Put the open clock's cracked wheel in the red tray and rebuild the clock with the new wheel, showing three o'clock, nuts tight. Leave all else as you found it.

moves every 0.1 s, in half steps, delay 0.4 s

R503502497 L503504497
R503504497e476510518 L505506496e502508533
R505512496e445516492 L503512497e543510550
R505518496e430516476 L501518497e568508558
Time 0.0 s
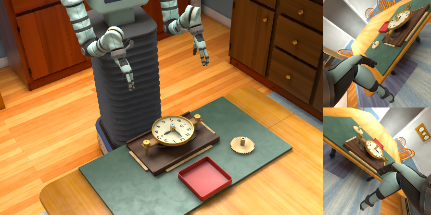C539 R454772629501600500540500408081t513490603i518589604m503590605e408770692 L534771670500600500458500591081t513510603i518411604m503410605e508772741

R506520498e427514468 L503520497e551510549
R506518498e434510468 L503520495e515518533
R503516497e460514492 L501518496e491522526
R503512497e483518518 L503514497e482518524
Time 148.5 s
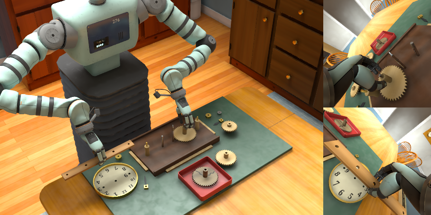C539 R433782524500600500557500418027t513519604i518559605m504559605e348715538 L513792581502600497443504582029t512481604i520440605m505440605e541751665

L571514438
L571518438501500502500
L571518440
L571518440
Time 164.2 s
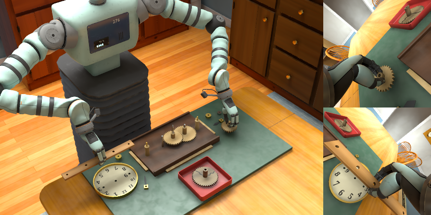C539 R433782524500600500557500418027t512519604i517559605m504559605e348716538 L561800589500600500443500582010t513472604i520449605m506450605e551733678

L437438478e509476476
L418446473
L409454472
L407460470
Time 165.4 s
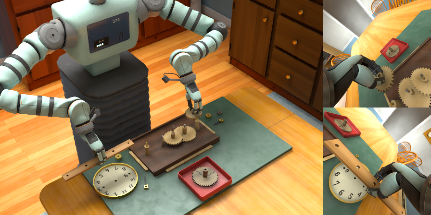C539 R433782524500600500557500418027t512519604i518559605m503559606e348715538 L519769575500600500443500582009t513472604i521450605m505450605e551731657

L435554480
L462554491
L483542499
L496524501
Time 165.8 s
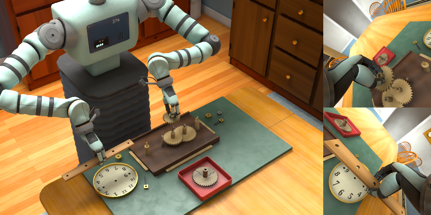C539 R433782524500600500557500418027t512519604i518559605m503559606e348715538 L497769567500600500443500582009t513472604i521450605m505450605e542735637

hold
hold
hold
hold
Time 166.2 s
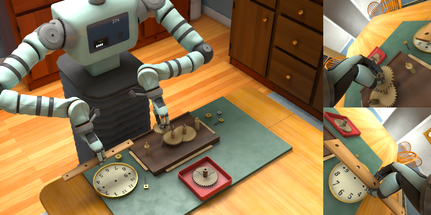C539 R432782524500600500557500418027t512519604i518559605m503559606e348715538 L490779564500600500443500582009t513472604i521450605m505450605e534741632

hold
Rt502518495m500493497
hold
hold
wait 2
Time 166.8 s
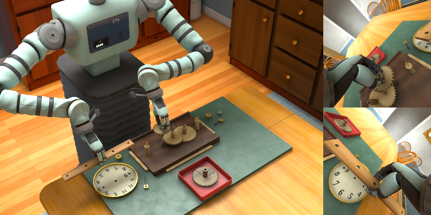C539 R432782524500600500557500418027t512519604i518559605m503559606e348715538 L490779564500600500443500582009t513472604i521450605m505450605e534742632

L501502504
hold
hold
hold
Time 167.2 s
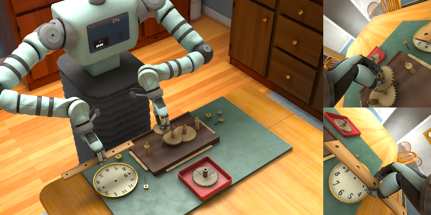C539 R433782524500600500557500418027t513519604i518558605m503559605e348715538 L490779564500600500443500582009t513472604i521450605m505450605e534742632

L503504501
L503506501t500488496i498508497
L503508501
L503508501
L501510502t500490497i498506498m500505498
L501510502t499492498i498505498m500504499
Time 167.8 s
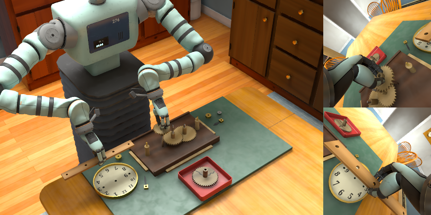C539 R433782524500600500557500418027t513519604i518558605m503559605e348715538 L490780565500600500443500582009t513472604i521450605m505450605e534742632

L501510502
L501510504
L499510504t501491497
L501510502
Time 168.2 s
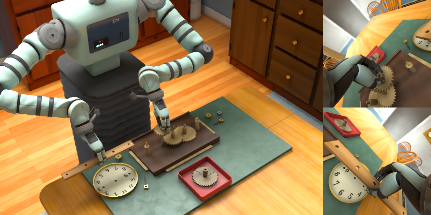C539 R433782524500600500557500418027t513519604i518558605m503559605e348715538 L490781564500600500443500582009t513472604i520450605m505450605e534742633

L501508502
hold
hold
hold
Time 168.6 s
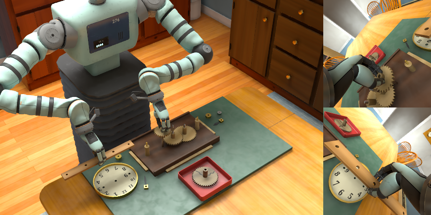C539 R433782524500600500557500418027t513519604i518558605m503559605e348715538 L490783565500600500443500582010t512473604i519450605m505450605e534743633

L499520504496500499500
L500538506491500499500
L500548506491500499500e499510511
L501550504e497506505
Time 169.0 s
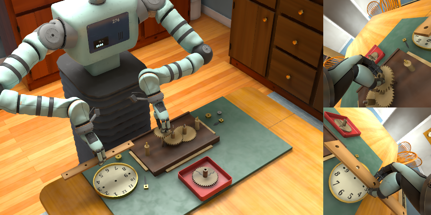C539 R433782524500600500557500418027t513519604i518558605m503559605e348715538 L490784564500600500443500582010t512473604i520450605m505450605e534743633

L501542504t500491498m500505498
L501528504t499489497i499507498m500505497
L501514504t499488496i499508497m500506497
Lt499487496
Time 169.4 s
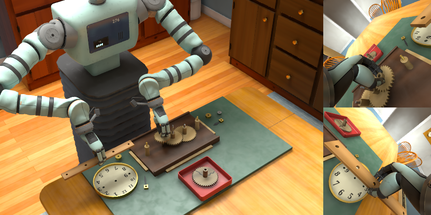C539 R432782524500600500557500418027t513519604i518558605m503559605e348715538 L490792565501600495443505582010t513472604i520450605m505450605e533746635

hold
hold
R517500514t501516496i500489497m500495498 Lt500494499i499504499m500503499
R536498527t500515497i500490498m500495499 Lt500501500i499500500m500501500
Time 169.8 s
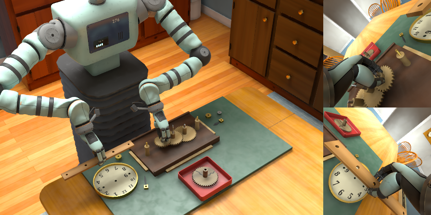C539 R432782524500600500557500418027t513519604i518558605m503559605e348715538 L490797565501600495443505582009t513472604i520450605m505450605e532747636

R555498542t500514497 Li500499500m500499500
R570498551t501513497i499491498m500495499 L501500502t500502500i500499500m500498500
R579496557i499492498e584542480 L501482502t500502500i500498500m500498500
R581496559e593538484 L501458504t500503500i500498500m500497500
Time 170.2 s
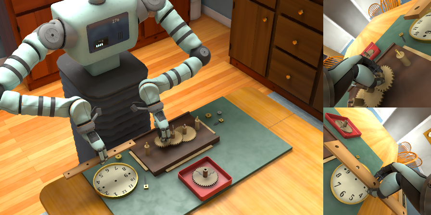C539 R435782526500600500557500418027t513519604i518559605m503559605e350716538 L490797565501600495443505582010t513472604i520449605m505450605e532747636

R584496560t501513497e598538492 L503436503t500507500i500493500m500492500
R584494560t501512497e601534500 L509426508
R582496560e602528506 L528438529502504499500
R580496561m500496499e602524512 L551456551502508499500
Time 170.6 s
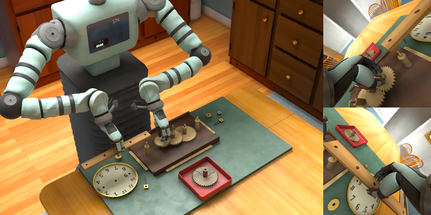C539 R451781537500600500557500418027t512519605i518558605m503559605e364726534 L490794565501600495443505582015t513475604i520447605m505448606e532747636

R582500562e608524523 L568474563504508501500
R584500562e610520531 L576492570506506500500
R584498560e606512536 L580508574506506500500
R579498557496502499500e598506539 L577518572504508501500
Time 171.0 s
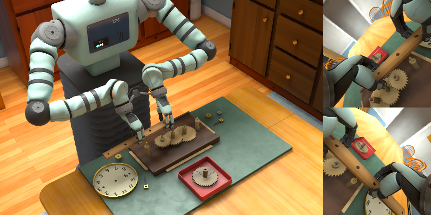C539 R469779550501600502558502419027t512519604i518558605m503559605e386734534 L495779569501600494446506584028t513481604i520440605m505440606e538742638

R575498554t504513497i500494498e588500542 L576520570504510501500
R567500548e578496541 L574520571504510501500i499501500
R544510532 L574520571504510499500
R520520517 L573522572502510499500
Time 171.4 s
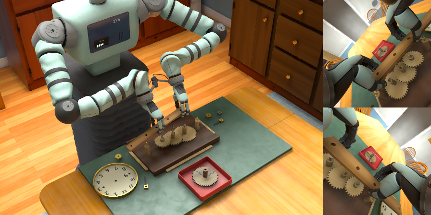C539 R488778563500600501558501418028t510518604i518558605m503559606e408739541 L512778585501600496452504587029t513481604i520439606m505440606e551733659

R506514505 L569522568502510499500
R500506500 L565520561502510499500
R497502499 L550516547503508501500
L533512532
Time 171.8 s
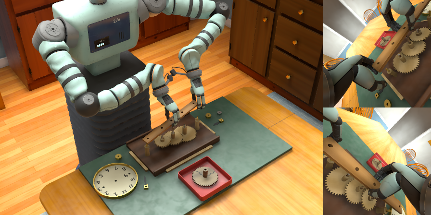C539 R501780572500600500557500418028t510518604i518557605m503560606e424740549 L529783601500600498459502591029t513481604i520439606m505440606e555720682

L515506514500502500500
L501504504
hold
hold
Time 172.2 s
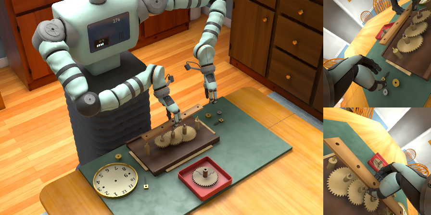C539 R501781573500600500557500418027t513519604i518559605m503559605e425740550 L542786613500600500465500594028t513481604i519440606m505440606e554708696

hold
hold
hold
hold
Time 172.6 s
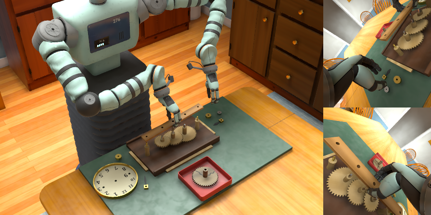C539 R501781573500600500557500418027t513519604i518559605m503559605e425740550 L544787614500600500466500594028t513481604i519440606m505440606e554707698

hold
R496502499 L496500499
L494500500
R496500499
hold
Rt500512498m501495498
R498502501498500501500
R497504499494500508500
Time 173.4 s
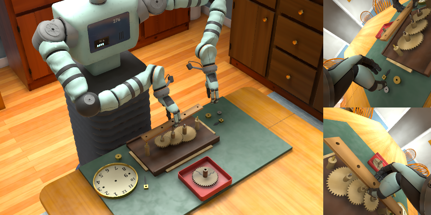C539 R501781572500600500557500418027t513519604i518559605m503559605e425740550 L543787614500600500466500594028t513481604i519440606m505440606e554707698

R499506498492500513500
R500508500492500509500 L498502501
R498512501
R497512499
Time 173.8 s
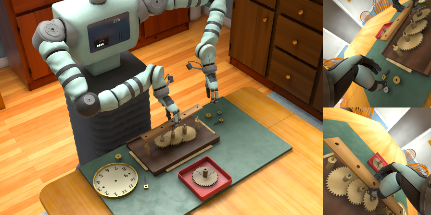C539 R501781572500600499557499418027t513519604i518558605m504559605e425740550 L543787614500600500466500594028t513481604i519440606m505440606e554707698

R496512499
R496512501
R498512501
R498512501
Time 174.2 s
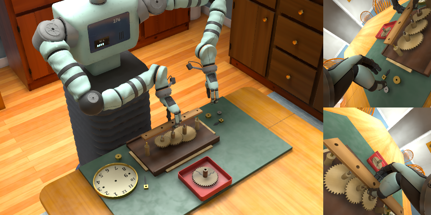C539 R501783572493600494557499418027t513519605i518558605m504559605e427740552 L543787614500600500466500594028t513481604i519440606m505440606e554707698

R498510501
R498510501
R498510501
R498508501
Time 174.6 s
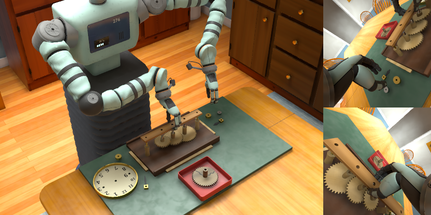C539 R501785572493600494557499418027t513519605i518558605m504559605e427741553 L543787614500600500466500594028t513481604i519440606m505440606e554707698

hold
hold
hold
R497502499502500499500
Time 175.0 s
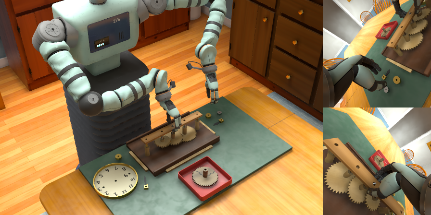C539 R501787572493600494557499418027t513519605i518558605m504559605e427742553 L543787614500600500466500594028t513481604i519440606m505440606e554707698

R497504499506502498500
R497506499
R497510499
R498512501
R498512501
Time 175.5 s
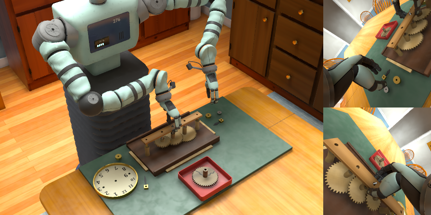C539 R501788572493600495557500418027t513519605i518558605m504559605e427742553 L543787614500600500466500594028t513481604i519440606m505440606e554707698

R498512501
R496512501
R496512501
R498512501
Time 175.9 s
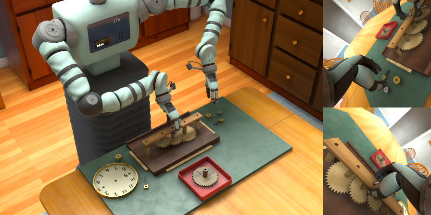C539 R501789572494600497556501417027t513519605i518558605m504559605e426742553 L543787614500600500466500594028t513481604i519440606m505440606e554707698

R498512501
R497510499
R497508499
hold
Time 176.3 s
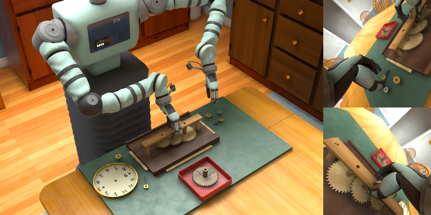C539 R501792572494600497556501417027t513519605i518558605m504559605e426743554 L543787614500600500466500594028t513481604i519440606m505440606e554707698

R498502501
hold
hold
Rt500507499i500497500m500498500
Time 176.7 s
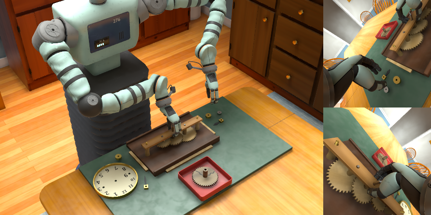C539 R501794572494600497556501417027t513519605i518558605m504559605e426744554 L543787614500600500466500594028t513481604i519440606m505440606e554707698

Rt499500500i500499500m500499500
Rt500499500i500501500m500501500
Rt500498500i500502500m500502500
Rt500498500i500502500m500503500
Rt500498500i500503500m500503500
Rt500494500i500506500m500506500
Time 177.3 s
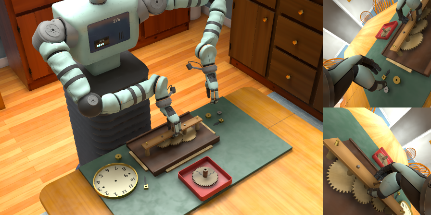C539 R501794572494600497556501417029t513518605i518559605m504560605e426744554 L543787614500600500466500594028t513481604i519440606m505440606e554707698

Rt500495500
hold
Ri499502500
hold
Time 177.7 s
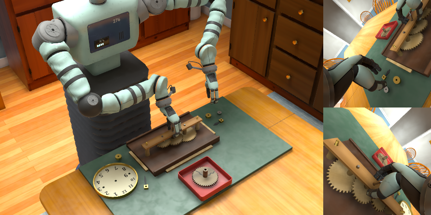C539 R501794572494600497556501417035t513515605i518562605m504563605e426744554 L543787614500600500466500594028t513481604i519440606m505440606e554707698

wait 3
R498494501
R498480501e503486491
R498466501e505482488
R498458501e505482490
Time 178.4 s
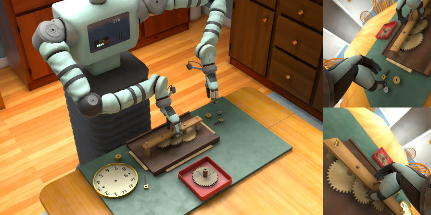C539 R501794572494600497556501417044t513511605i517567605m504567605e426744554 L543787614500600500466500594028t513481604i519440606m505440606e554707698

R498458501
R497466499
R497480499
hold
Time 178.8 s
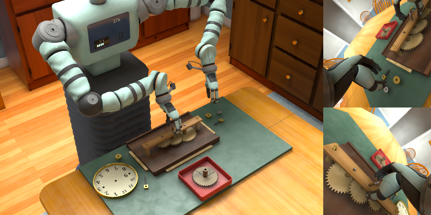C539 R501788572494600497557501418044t513511605i517567605m504567605e426742553 L543787614500600500466500594028t513481604i519440606m505440606e554707698

R498500501
hold
hold
Lt500501500i500498500m500500499
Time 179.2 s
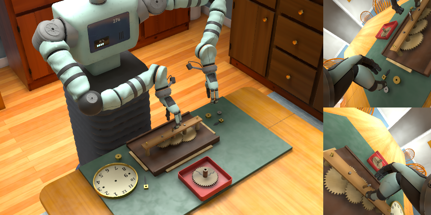C539 R501782572494600497557501418044t513511605i517567605m504567605e427740552 L543787614500600500466500594028t513481604i519440606m505440606e554707698

Lt500507501i500491501m500507495
Lt500517501i497481501m499519482
Lt500525500i495476499m500523466
Lt500523498i494480497m501515467
hold
Lm500500489
hold
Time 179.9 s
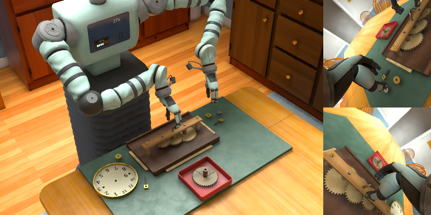C539 R501782572494600497556501417044t513511605i517567605m504567605e427740552 L543787614500600500466500594035t513488605i519431607m504449599e554707698

hold
Ri500502501
Rt500495500i499507501m500491496
Rt500488500i497514500m500478483
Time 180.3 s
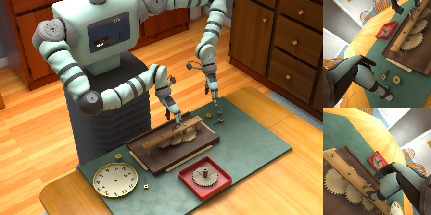C539 R501782572494600497556501417044t513511605i517567605m504567605e427740552 L543787614500600500466500594060t513510603i513411604m505464566e554707698

Rt500482499i496518498m501472468
Rt500483498i496515498m501481465
Rm501491475
hold
Rm500499495
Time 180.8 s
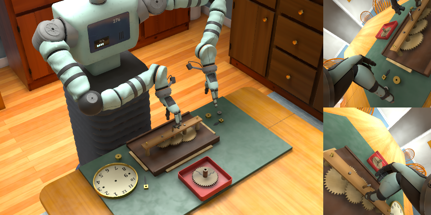C539 R501782572494600497556501417047t513506605i516575606m504557600e427740552 L543787614500600500466500594061t513511603i513411604m505464563e554707698

hold
hold
R491488499502490499500t500511501i500494501 Lt500495501i499505501
R482476495502474499500t500516501i500489501 Lt500489501i499511501
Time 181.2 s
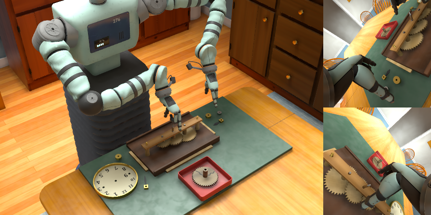C539 R501782572494600497556501417060t512490603i513588604m505537564e427740552 L543787614500600500466500594061t513511603i513411604m505464563e554707698

R465488490504448501500t500515501i500488501 Lt500487501i500514501
R453506483504424501500t500513500i500492499 Lt500487500i500513500
R446512481506412500500t500513500i500492499 Lt500488500i500512500
R444512482506408500500t500511500i500490499 Lt500487500i500513500
